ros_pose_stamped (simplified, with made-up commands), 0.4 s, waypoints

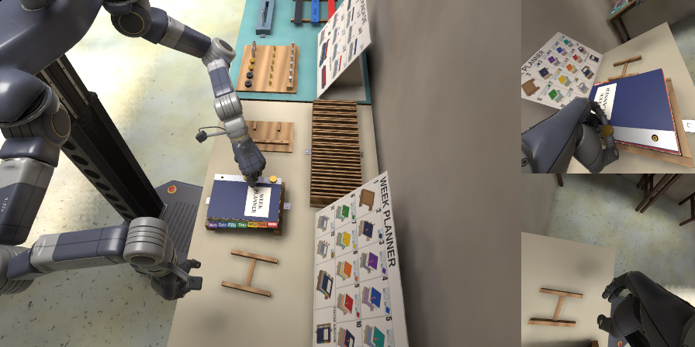R 444 -364 187, 20 54 -82, -28 -77 -57, 29, tips 14 25 124, 23 68 126, 7 69 125, -10 40 66, -22 39 59. L 466 -22 88, 0 0 -100, -70 72 0, 8, tips 18 -31 106, 19 -63 108, 7 -43 69, -10 -40 61, -21 -40 55. Base. Camera 694 -528 956, -19 52 -84, 96 28 -5
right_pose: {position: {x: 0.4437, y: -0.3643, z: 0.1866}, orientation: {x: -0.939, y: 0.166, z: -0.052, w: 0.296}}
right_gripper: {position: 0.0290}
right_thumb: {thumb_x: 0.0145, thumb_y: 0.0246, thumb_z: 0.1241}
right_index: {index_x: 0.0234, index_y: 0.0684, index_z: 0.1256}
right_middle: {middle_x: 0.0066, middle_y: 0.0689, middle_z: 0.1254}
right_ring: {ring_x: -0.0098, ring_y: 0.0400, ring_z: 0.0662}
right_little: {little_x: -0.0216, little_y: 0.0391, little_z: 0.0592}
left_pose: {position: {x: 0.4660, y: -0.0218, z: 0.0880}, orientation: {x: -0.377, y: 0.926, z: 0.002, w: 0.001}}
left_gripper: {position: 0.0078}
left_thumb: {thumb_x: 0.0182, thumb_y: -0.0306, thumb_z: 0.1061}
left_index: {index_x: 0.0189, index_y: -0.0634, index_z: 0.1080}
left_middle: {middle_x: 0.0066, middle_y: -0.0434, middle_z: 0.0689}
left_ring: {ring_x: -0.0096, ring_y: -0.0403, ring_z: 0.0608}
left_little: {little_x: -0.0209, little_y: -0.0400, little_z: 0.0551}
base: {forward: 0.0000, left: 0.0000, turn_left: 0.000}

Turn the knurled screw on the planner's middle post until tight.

right_pose: {position: {x: 0.4438, y: -0.3651, z: 0.1862}, orientation: {x: -0.939, y: 0.166, z: -0.052, w: 0.296}}
right_gripper: {position: 0.0287}
right_thumb: {thumb_x: 0.0146, thumb_y: 0.0246, thumb_z: 0.1242}
right_ring: {ring_x: -0.0099, ring_y: 0.0400, ring_z: 0.0656}
right_little: {little_x: -0.0214, little_y: 0.0390, little_z: 0.0592}
left_pose: {position: {x: 0.4659, y: -0.0221, z: 0.0863}, orientation: {x: -0.004, y: 1.000, z: 0.004, w: 0.002}}
left_gripper: {position: 0.0000}
left_thumb: {thumb_x: 0.0189, thumb_y: -0.0406, thumb_z: 0.1011}
left_index: {index_x: 0.0200, index_y: -0.0505, index_z: 0.1020}
left_middle: {middle_x: 0.0066, middle_y: -0.0435, middle_z: 0.0639}
left_ring: {ring_x: -0.0095, ring_y: -0.0412, ring_z: 0.0570}
left_little: {little_x: -0.0211, little_y: -0.0408, little_z: 0.0523}
base: {forward: 0.0000, left: -0.0001, turn_left: 0.000}
